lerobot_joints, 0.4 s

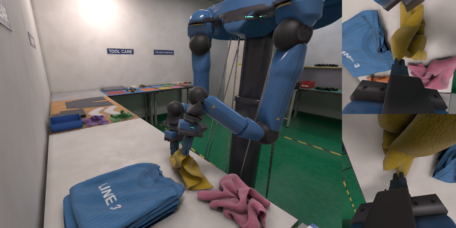R joints -21 -14 122 0 -106 -76, 332 -121 841, 3 1 -100, 99 13 3, 5. L joints -34 0 125 -4 -113 -89, 390 24 933, 21 -6 -98, -83 52 -21, 4. Torso joints 696. Base. Camera 807 483 1278, -58 -76 -29, -80 60 -1
{"right_j1.pos": -20.9, "right_j2.pos": -14.0, "right_j3.pos": 122.3, "right_j4.pos": -0.3, "right_j5.pos": -106.5, "right_j6.pos": -76.4, "right_grip.pos": 5, "left_j1.pos": -34.3, "left_j2.pos": 0.2, "left_j3.pos": 125.1, "left_j4.pos": -4.5, "left_j5.pos": -113.4, "left_j6.pos": -89.3, "left_grip.pos": 4, "t1.pos": 696.4, "forward.pos": 0.0, "left.pos": 0.0, "turn_left.pos": 0.0}

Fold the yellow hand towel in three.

{"right_j1.pos": -19.9, "right_j2.pos": -15.1, "right_j3.pos": 128.9, "right_j4.pos": -1.4, "right_j5.pos": -106.3, "right_j6.pos": -74.8, "right_grip.pos": 4, "left_j1.pos": -33.8, "left_j2.pos": -1.3, "left_j3.pos": 127.5, "left_j4.pos": -5.7, "left_j5.pos": -113.0, "left_j6.pos": -82.9, "left_grip.pos": 4, "t1.pos": 696.5, "forward.pos": 0.0, "left.pos": 0.0, "turn_left.pos": 0.0}
